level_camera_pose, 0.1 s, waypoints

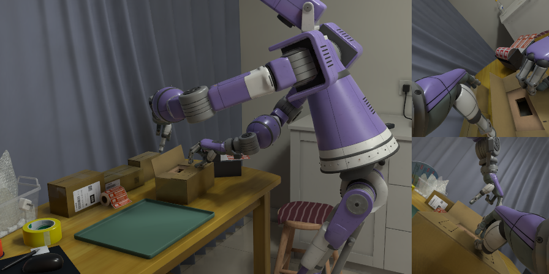R -61 568 1904, -63 76 18, -73 -65 21, 10, tips 15 37 123, 24 62 126, 6 62 125, -10 40 66. L -177 493 1926, -18 97 14, -10 12 -99, 96, tips 15 13 123, 24 -105 124, 6 -106 125, -10 -40 66. Base. Camera 682, -1 24 97, 100 3 0
R485642726437576518427435521010t500500500i500500500m500500500r500500500 L456623731482597514490512401096t500500500i500500500m500500500r500500500 B500500500

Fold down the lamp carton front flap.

R485644726438576518426435521035t498475503m500500501 L448624734479597513504515401096t501499500i500499500m501500500
